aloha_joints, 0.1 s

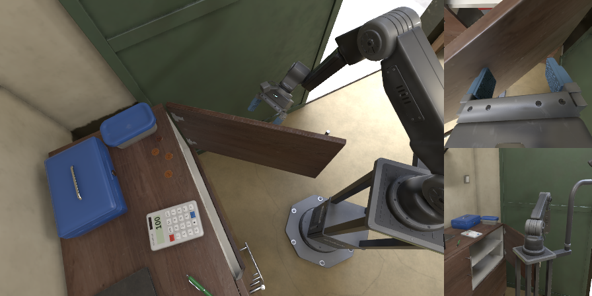R joints 44 61 98 -116 -62 22, 433 -181 121, 40 72 -57, 88 -48 1, 94. Camera 332 236 860, 24 -33 -91, -93 -35 -12
[0.761, 1.071, 1.706, -2.033, -1.090, 0.390, 1.00]

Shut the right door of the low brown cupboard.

[0.661, 1.000, 1.913, -1.811, -1.001, 0.272, 1.00]
